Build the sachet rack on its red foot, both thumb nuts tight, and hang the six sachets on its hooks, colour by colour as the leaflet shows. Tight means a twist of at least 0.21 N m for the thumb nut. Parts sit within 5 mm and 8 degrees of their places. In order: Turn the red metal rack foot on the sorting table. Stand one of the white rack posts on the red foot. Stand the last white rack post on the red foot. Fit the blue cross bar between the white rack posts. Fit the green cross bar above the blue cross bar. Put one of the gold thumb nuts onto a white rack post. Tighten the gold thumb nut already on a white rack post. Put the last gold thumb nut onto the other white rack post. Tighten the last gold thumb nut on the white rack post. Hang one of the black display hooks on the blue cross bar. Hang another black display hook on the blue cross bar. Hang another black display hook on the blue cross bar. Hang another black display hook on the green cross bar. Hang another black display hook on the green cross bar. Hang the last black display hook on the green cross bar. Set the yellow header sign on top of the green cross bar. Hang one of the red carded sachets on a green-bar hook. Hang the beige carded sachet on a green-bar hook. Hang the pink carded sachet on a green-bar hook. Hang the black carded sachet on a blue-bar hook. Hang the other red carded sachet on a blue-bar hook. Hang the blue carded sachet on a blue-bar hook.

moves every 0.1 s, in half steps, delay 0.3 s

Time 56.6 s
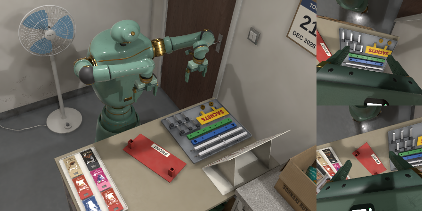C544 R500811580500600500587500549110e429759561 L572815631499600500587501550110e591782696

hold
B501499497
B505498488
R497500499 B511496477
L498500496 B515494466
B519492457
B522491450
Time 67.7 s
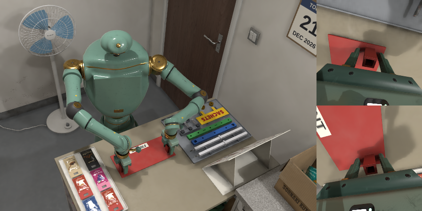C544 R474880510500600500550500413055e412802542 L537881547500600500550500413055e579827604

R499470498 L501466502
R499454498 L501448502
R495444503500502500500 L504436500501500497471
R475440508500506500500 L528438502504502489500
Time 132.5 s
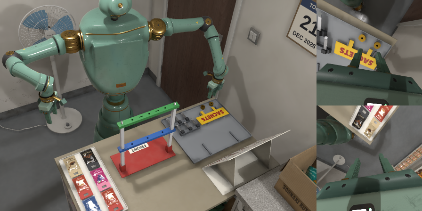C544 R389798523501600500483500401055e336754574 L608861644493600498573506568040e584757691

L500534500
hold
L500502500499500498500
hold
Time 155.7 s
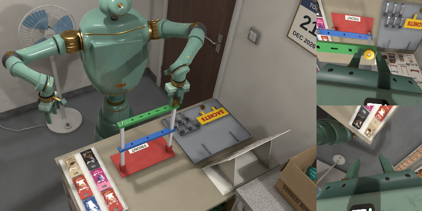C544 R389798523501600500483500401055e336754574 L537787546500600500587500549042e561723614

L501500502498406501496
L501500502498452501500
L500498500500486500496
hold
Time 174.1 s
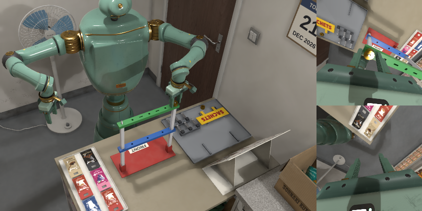C544 R388799523501600500483500401055e336754574 L537788546500600501435501424041e566741611

L501498502500384500500
L501500502500384500500
L500500500498386501500
L500498500498386501500
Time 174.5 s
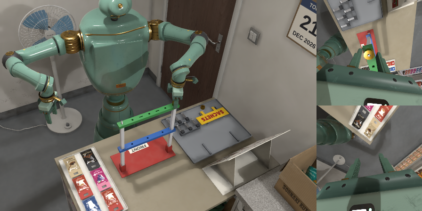C544 R389799523501600500483500401055e336754574 L537788546500600500513500401041e565735612

L501498502500386500500
L499498503501386502500
L500498500498392501496
L500498500498432501500e496488502
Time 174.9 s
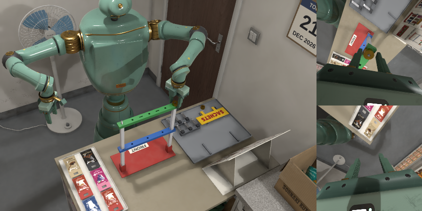C544 R389798523501600500483500401055e336754574 L537788546500600500582500443041e563728613

L501500502500474500496
L501500502
L501500502500500500496
hold
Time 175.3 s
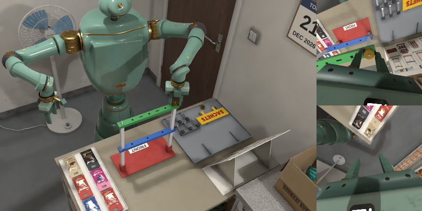C544 R388798523501600500483500401055e336754574 L537788546500600499600500502033e560723614

L498498501500502500496
hold
L501498502500508500500
L501498502500546500500
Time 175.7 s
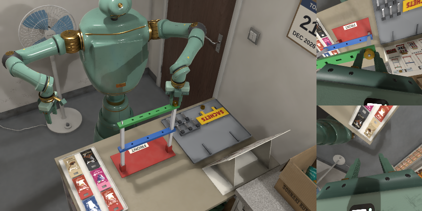C544 R388799523501600500483500401055e336754574 L537788546500600500600500502030e561723614

L501498502500588500500
L498498501500610500506
L498498501502614499500
L498498501502616499500
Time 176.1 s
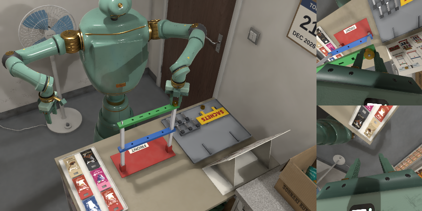C544 R388799523501600500483500401055e336754574 L537788546500600500598500480029e561725614

L501500502500616500500
L501500502500614500500
L501500502500614500500
L498500501500614500500e502524495
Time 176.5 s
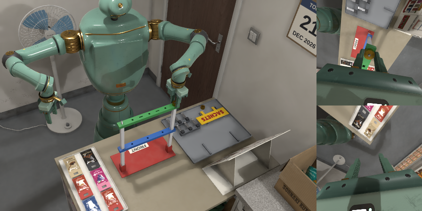C544 R389798523501600500483500401055e336754574 L537788546500600500550500414029e564732613

L498500501499610498500
L498500501499584498506
L500500500500558500500
L501498502500498500506
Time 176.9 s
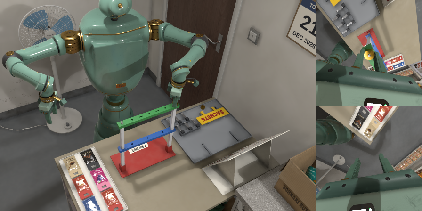C544 R389799523501600500483500401055e336754574 L537788546500600500471500404028e566739612

hold
hold
hold
hold
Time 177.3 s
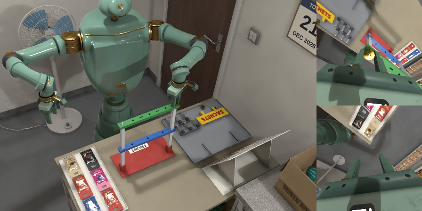C544 R389798523501600500483500401055e336755574 L537788546500600500449500414030e566742611

L498500501500504500504
L498500501500510500500
hold
L498500501500504500500
hold
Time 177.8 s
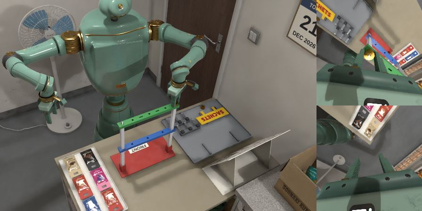C544 R389798523501600500483500401055e336755574 L537788546500600500448500414029e566741611

hold
hold
L498500501500510500500
L498500501500516500500
L500500500500512500500
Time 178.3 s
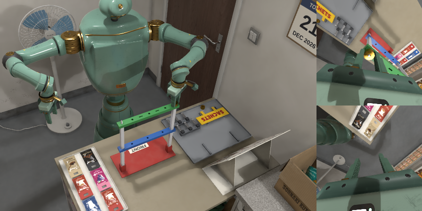C544 R389798523501600500483500401055e336755574 L537788546500600500446500416029e566742611

hold
hold
hold
hold
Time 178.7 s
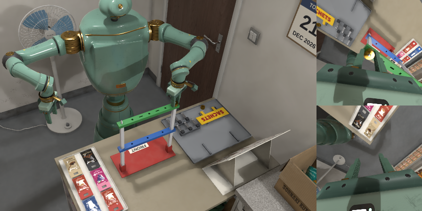C544 R388798523501600500483500401055e336755574 L537788546500600500441500420029e566742611

L498500501500512500500
L498500501500522500500
L500500500500518500500
hold
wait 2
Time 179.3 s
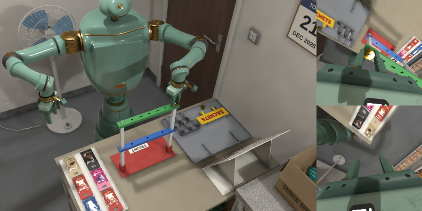C544 R388798523501600500483500401055e336755574 L537788546500600500437500423030e566743611

hold
L500498500500502500515
L500498500500502500512
hold
hold
